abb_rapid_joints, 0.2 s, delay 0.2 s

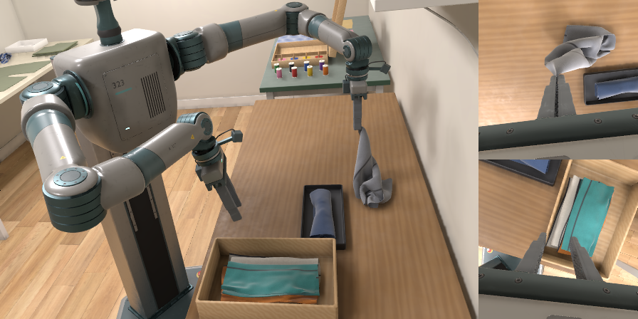R joints 85 24 -94 128 69 -81 61, 473 -3 193, 18 18 -97, 70 -71 0, 47. L joints 96 81 -103 104 89 -82 60, 496 555 200, 0 0 -100, 59 -81 0, 2. Torso joints 785. Base. Camera 1208 -621 895, -65 58 -50, 71 69 -13
T_ROB_R: MoveAbsJ [84.6,24.2,-93.9,127.9,69.4,-80.8,60.5], vmax, fine, tool0;
T_ROB_R: g_MoveTo 46.8;
T_ROB_L: MoveAbsJ [95.8,80.6,-102.8,104.2,89.1,-82.5,59.9], vmax, fine, tool0;
T_ROB_L: g_MoveTo 2.3;
Set_torso [785.0];
Set_base [0.0,0.0,0.0];

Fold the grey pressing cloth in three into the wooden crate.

T_ROB_R: MoveAbsJ [83.8,23.4,-93.4,131.4,64.4,-79.2,60.9], vmax, fine, tool0;
T_ROB_R: g_MoveTo 49.8;
T_ROB_L: MoveAbsJ [98.3,85.8,-100.0,107.1,89.8,-88.3,60.0], vmax, fine, tool0;
T_ROB_L: g_MoveTo 0.0;
